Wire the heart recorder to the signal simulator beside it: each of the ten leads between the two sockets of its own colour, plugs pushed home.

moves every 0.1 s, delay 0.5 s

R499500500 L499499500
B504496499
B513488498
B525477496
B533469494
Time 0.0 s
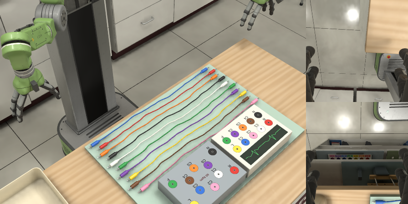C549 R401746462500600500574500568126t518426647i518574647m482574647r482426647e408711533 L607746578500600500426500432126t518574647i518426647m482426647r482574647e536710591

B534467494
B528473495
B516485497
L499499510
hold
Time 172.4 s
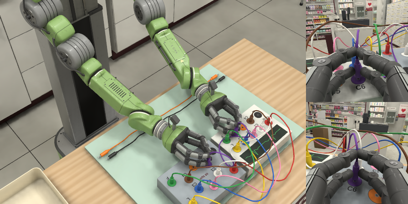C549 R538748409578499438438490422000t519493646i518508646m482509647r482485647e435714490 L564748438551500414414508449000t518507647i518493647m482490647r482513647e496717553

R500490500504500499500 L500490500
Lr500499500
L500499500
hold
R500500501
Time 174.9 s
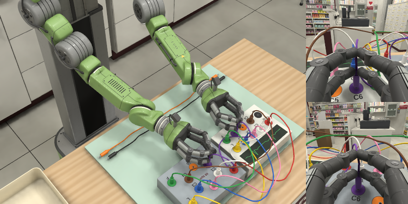C549 R539744409579502438438501421000t519494645i518505645m482511646r482493647e434713491 L564744437551502414414500449000t518504645i518495645m482491646r482507646e496716554

hold
hold
hold
R499513501502500502500t500518489i500473482m500469481r500530480 L499513501502500501500t500482489i500527483m500530482r500471482
R499502502501500500500t500507495i500487492m500482491r500515491e495502504 L499502501501500500500t500494495i500513492m500516491r500485491e494506509
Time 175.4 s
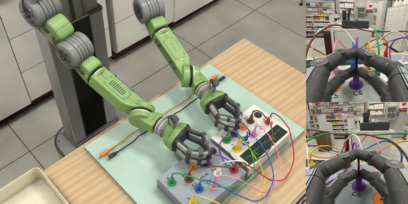C549 R539746409579499438438501421000t519495645i518505645m482510646r482494646e436713490 L564746438551499414414500449000t518504645i518495645m482491646r482507646e497716552

R499500501t500493501i500505500m500499499r500496499e494500505 L499500501500500500500t500507501i500496500m500499499r500502499
R499500502500500500500t500489502i500511502m500506501r500489501e497499503 L499500501t500512502i500489502m500492501r500509501
Ri500511502m500507500r500488500 Li500489502m500492501r500510501
R498499504m500507501r500489501 L498499503m500492501r500509501
R493494506501499502500m500504500r500496500 L495494509502500501500m500496500r500504500
R488490510503499504500t500499500m500501500r500500501 L492491514505500503500m500499500r500501500
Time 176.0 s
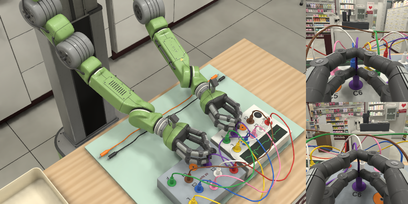C549 R539745409578499438438501422000t519494645i518505645m482511646r482494646e434714491 L564745438551499414414500449000t518506645i518495645m482491646r482508646e495718554

R484485513506499508500m500499500r500502500 L488485517509501505500m500501500r500499500
R484480513509500511500 L489479517512500507500
R482474510512501516500e480492515 L491474519517499510500r500499500
R480471509515501520500m500499500e485487510 L494471520521499513500e495487508
R476471506518501522500 L498471522524498515500
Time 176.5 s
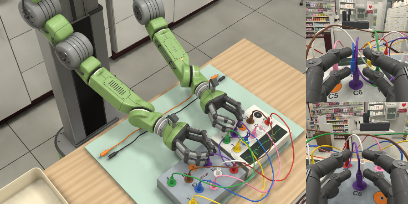C549 R538745411579501439439501421016t519484647i518516646m482518647r482482646e430714494 L563745440551501414414500449016t518517647i518484647m482482646r482518646e493718558

R471475501519503523500 L502475525525497516500
R465479497518502523500 L506479529525499515500
R461484495518499522500 L508484532525502515500
R459493496516492521500 L507492533524509513500
R461500499514485520500 L505499533521515511500
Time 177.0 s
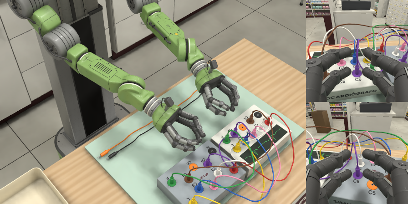C549 R527733417572538442438501422017t519484647i518516646m482517647r482483647e421708501 L559732451548538421415500448017t518517647i518484647m482483646r482517646e488712566

R463507502511479518500 L502506532519521508500
R465509504508476516500 L500509530517524506500
R467512505507475515500 L499512529516525505500
R469514506505474515500 L498513528515526504500
R470515507504474514500 L496515527514526502500
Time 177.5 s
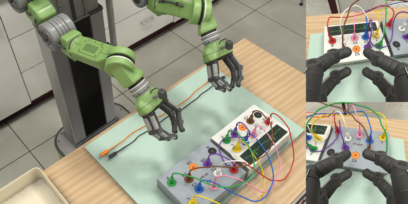C549 R507728416555575464444500417017t519484647i518516646m482517647r482483647e423696495 L561727467529575441410500456017t518517647i518484647m482483646r482517646e495701561

R470516508502474513500 L495516526513527500500
R470517509501474513500 L495516527513527499500
R471517510500473513500 L494517527513526498500
R470517510498473513500 L493517527512526497500
R470518511497474512500 L492518528512526496500
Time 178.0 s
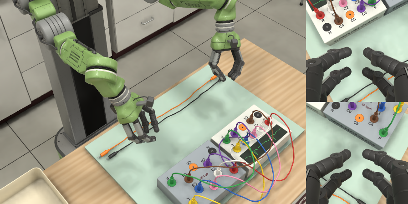C549 R491734419542590493485500401017t519484647i518516646m482517647r482483647e423691488 L560734482502591458400501497017t518517647i518484647m482483646r482517646e503695559

R469520512496474512500 L492519529512526495500
R469521512495474512500 L492521529511526493500
R471525511494476511500 L492525528510525493500
R473529510494479509500 L493529526508522493500
R481529508496486506500 L495529518505514495500
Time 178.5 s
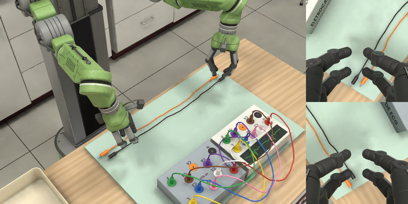C549 R475743424521598506531500405017t519484647i518516646m482517647r482483647e423691486 L557743496491598481410501543017t518517647i518484647m482483646r482517646e504695558

R492525504498493503500 L498525509503506498500
R499516501 L500516502
L500507500500500500500
R500500500
hold
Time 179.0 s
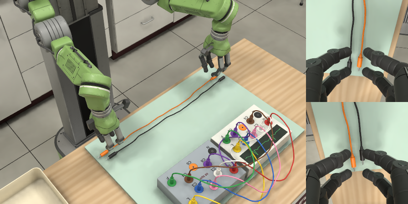C549 R462755429503600502564500423017t519484647i518516646m482517647r482483647e419698493 L554755509498600498432500574017t518517647i518484647m482483646r482517646e498702563

hold
hold
R500504501500501500500 L500504501
R500509501 L500510500500501500500
R499512501 L500512500
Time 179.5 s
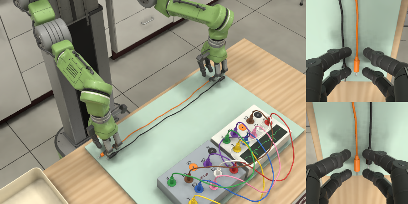C549 R461761429502600502566500425017t519484647i518516646m482517647r482483647e419700494 L554760510498600499434500575017t518517647i518484647m482483646r482517646e498704563

R499511501 L500511500
R499510501 L499510501
R499509501 L499509501
R500506501 L499505501
Ri500502501
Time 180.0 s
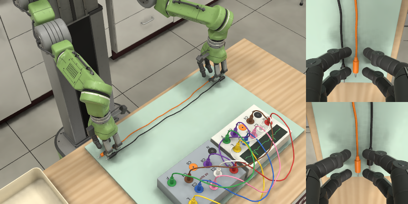C549 R461763429502600502566500424017t519484647i518516646m482517647r482483647e419701494 L554763510498600499435500576017t518517647i518484647m482483646r482517646e498705563

hold
Rm500502501
Ri500503502m500503501
Ri500504502r500500501
Rt500501500i500503502m500502501 Lt500499500m500500501r500500501
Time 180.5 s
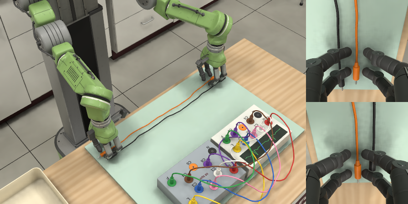C549 R461766429502600501565500424015t519484647i518515646m482515646r482484646e419702494 L554766510499600499435500576017t518517647i518484647m482483646r482517646e498706563

Rt500506500i500497501m500497501r500504501 Lt500494500i500505500m500504501r500496501
Ri500496500m500496500r500505500
Rt500506500i500495500m500495500 Lt500494500i500505500m500505500r500495500
Rt500506500i500494500m500494500r500506500 Lt500494500i500505500m500507499r500493499
R500504501500500500500t500506500i500495500m500494500 Lt500494500i500505500m500507499r500493499
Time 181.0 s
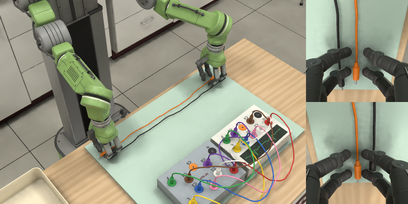C549 R461766429502600501566500424015t519484647i518515646m482515646r482483646e419702494 L554766510499600499435500576017t518517647i518484647m482483646r482517646e498706563

Rt500506500i500494500m500494500r500506500 Lt500495500i500505500m500506499
Rt500506499i500494499m500498499r500507499 Lt500494500i500505500m500499500r500493500
Rt500507499i500493499m500499499r500503499 Lt500494499i500506499r500498499
Rt500505499m500497499 Li500507499m500499500
Rt500507497i500491496m500491497r500509497 Lt500497499i500504499m500501500r500497499
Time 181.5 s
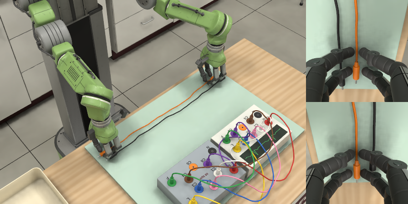C549 R461766429501600501565500424001t519492647i518509647m482512647r482484647e419702494 L554766510499600499435500576002t518508647i518490647m482488647r482516647e498706563

Rt500510495i500487494m500486495r500513495 Lt500493496i500508496m500507497r500492497
L500504500t500490495i500512494m500511495r500489496
Ri500487494
Lm500510496
hold
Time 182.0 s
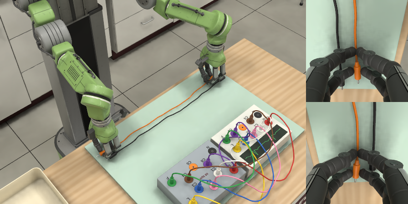C549 R461766429501600501565500424000t519494649i518508648m482510647r482486647e419702494 L554766510499600499435500576000t518505648i518492648m482488647r482513647e498706563

hold
hold
hold
hold
hold
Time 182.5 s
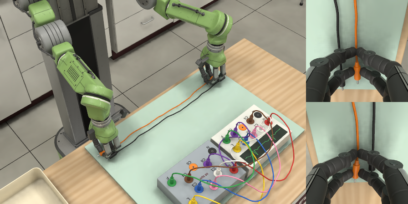C549 R461766429501600501565499424000t519495648i518507648m482508647r482486647e419702494 L554766510499600499435500576000t518505647i518492647m482490646r482512646e498706563

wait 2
R500500501 L499499500
R501493502 L499492499
R501486502 L498485498
R501482503 L497482499
R500486503 L497486501
hold
R499498501 L499498501
L500500500
hold
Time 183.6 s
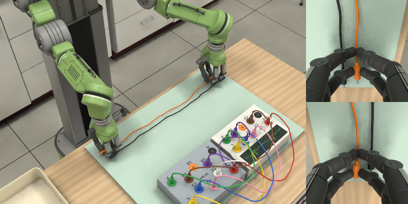C549 R462762429501600501565500424000t519495648i518507648m482509647r482486647e419700494 L553762509499600499435500576000t518505647i518492647m482490646r482512646e498704563

hold
hold
R499500501 L499500501
hold
hold
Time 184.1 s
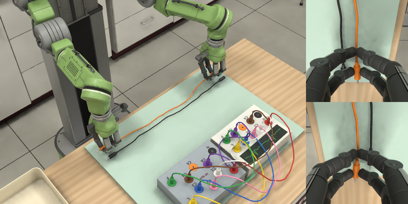C549 R462760430501600501565500424000t519495648i518507648m482509647r482486647e419700494 L553760509499600499435500576000t518505647i518492647m482490646r482512646e498704563

R501499500500501500500 L500498500500499500500
R506492498500505500500 L502492495500495500500
R512482495500509500500 L505482488500490500500
R521470490501517499500 L509471479499483500500
R528464485502523497500 L512464471497477502500
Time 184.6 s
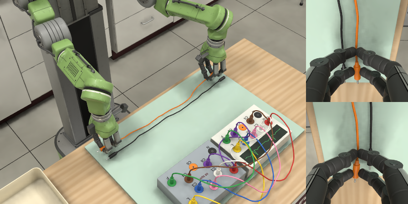C549 R462760430501600501565500424000t519495648i518507648m482509647r482486647e419700494 L553760509499600499435500576000t518505647i518492647m482490646r482512646e498704563

R532463481502527494500 L515463467495473503500
R532467480503528492500 L517467467493472504500
R532469480503528490500e513485479 L517470467490471504500
R530472481502528489500 L517472469489471503500
R529474482500528488500e505496491 L516473470488472502500e511483491
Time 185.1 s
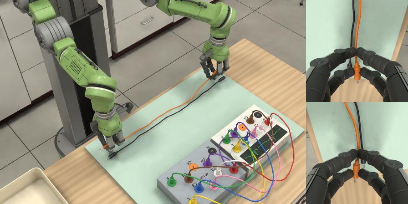C549 R470750426503600502547500412000t519495648i518507648m482509647r482486647e424693488 L557750501498600497419500559000t518505647i518492647m482490646r482512646e503697557

R528475482499528488500 L516474471488472501500
R528477482498528488500 L515477472487472500500
R529477482497528487500 L515478471487472498500
R530479484495527486500 L514479470486473496500
R531481485493526486500 L513480469485474495500
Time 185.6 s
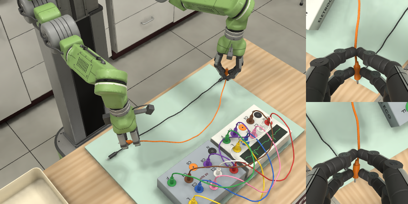C549 R487735415521598500499500400000t518495648i518507648m482509647r482486647e430686478 L566735483497598480401500513000t518505647i518492647m482490646r482512646e512687549

R533484488491525485500 L510484468484475493500
R535487490488523484500 L507488466482477491500
R537497496485517482500 L502497464480482488500
R539507501482511480500 L497507464477488485500
R535518506480504478500 L492517469476496482500
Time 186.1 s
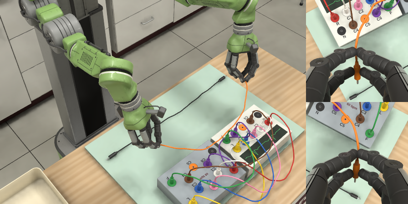C549 R501725406536592483457501410000t518495648i518507648m482509647r482486647e433685478 L573725469512592462405500469000t518505647i518492647m482490646r482512646e512685546

R529525510478499477500 L489525475475501481500
R519530511478497477500 L489529484474503481500
R510531510478497477500 L490530493474503481500
R501533508478498477500 L491530501474502481500
R495534508478499478500e490521509 L492529506475501482500e489532515
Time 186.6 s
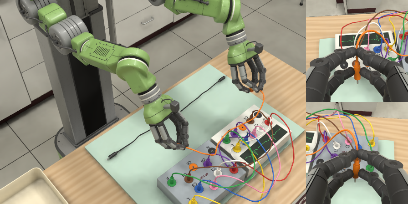C549 R521722402552570451431501428000t518495648i518507648m482509647r482486647e434696487 L577722450542570442419499441000t518505647i518492647m482490646r482512646e503696548

R493527506482500482500e496507504 L493525508480500485500e494528509
R493520505487500487500 L495518507486500489500
R497509503493500492500 L497509504492500494500
L498503502
R499500502 L498500501499500499500
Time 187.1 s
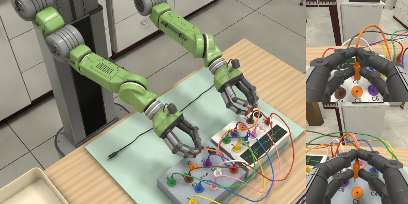C549 R529736405573524436434501425000t518495648i518507648m482509647r482486647e425712496 L573735443555523420417499444000t518505647i518492647m482490646r482512646e495713558

hold
L499499501
hold
hold
R500502501498500503500 L499503501501500498500
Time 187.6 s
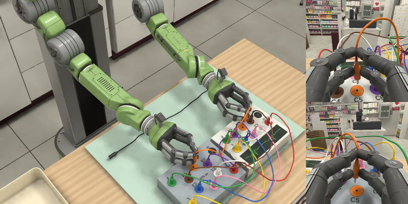C549 R527742406575502434434501425000t518495648i518507648m482509647r482486647e426713496 L572740445556502417417500444000t518505647i518492647m482490646r482512646e494718559

R500506501495500506500 L499507501501500496500
R500508501494500506500 L498509500501500496500
R499509501496500505500 L499509500501500497500
R499508501498500503500 L499509500
R499508501 L499508501500500499500
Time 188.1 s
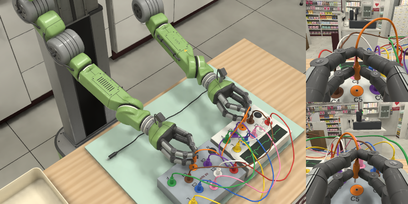C549 R527743407575503434434498425000t518495648i518507647m482509647r482486647e426713496 L571741445556501417417502444000t518505647i518492647m482490646r482512646e494718559

R500505501 L499506501
hold
hold
hold
hold
